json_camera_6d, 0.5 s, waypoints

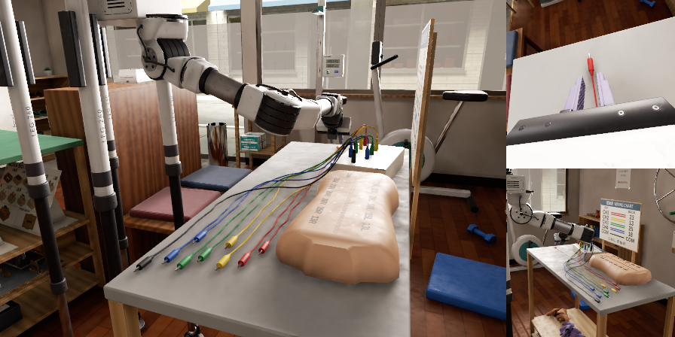R 306 -106 1342, 28 44 85, 93 10 -36, 22. Base. Camera 1130, -3 -96 -30
{"arm": {"position": [0.306, -0.106, 1.342], "rotation": [0.242, -0.894, 0.378, 0.928, 0.098, -0.360], "gripper": 0.022}, "base": [0.000, 0.000, 0.000]}

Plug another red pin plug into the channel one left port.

{"arm": {"position": [0.325, -0.091, 1.390], "rotation": [0.259, -0.892, 0.371, 0.917, 0.107, -0.384], "gripper": 0.019}, "base": [0.000, 0.000, 0.000]}
